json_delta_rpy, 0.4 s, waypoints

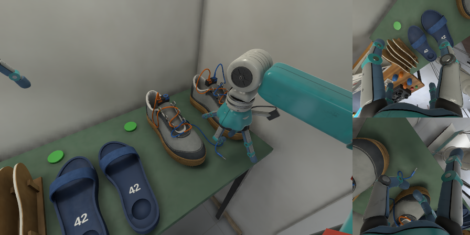R 302 -343 82, 0 1 -100, 1 100 1, 15, tips 0 -14 111, 90 0 114, 0 14 111, -96 0 109. L 479 88 312, 0 0 -100, 0 -100 0, 126, tips 0 73 123, 73 0 123, 0 -73 123, -73 0 123. Base. Head -36 44. Camera 142 -48 463, 58 -42 -70, -59 -81 0

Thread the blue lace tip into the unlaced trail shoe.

{"right": {"position": {"x": 3.2, "y": 3.9, "z": -55.5}, "rotation": {"roll": 0.0, "pitch": -0.1, "yaw": 2.3}, "thumb": {"thumb_x": 0.0, "thumb_y": -0.1, "thumb_z": 0.0}, "index": {"index_x": 4.3, "index_y": 0.0, "index_z": -3.8}, "middle": {"middle_x": 0.0, "middle_y": 0.1, "middle_z": 0.0}, "ring": {"ring_x": -0.3, "ring_y": 0.0, "ring_z": -0.2}}, "left": {"position": {"x": 0.2, "y": 0.0, "z": -0.2}}}
